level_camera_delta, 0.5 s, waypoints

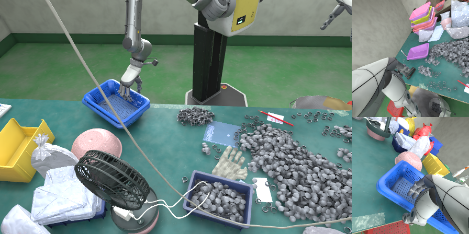R -229 725 829, 0 100 0, -64 0 -77, 51, tips 13 17 134, 25 84 136, 6 85 135, -11 86 131. L 636 437 851, 0 100 0, -65 0 76, 104, tips 9 10 133, 25 -112 135, 6 -113 135, -11 -113 131. Camera 1559, -2 73 68, 100 3 0

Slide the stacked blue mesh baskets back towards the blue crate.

R489513510500500500500t500500500i500500499m500500500r500500500 L500501499
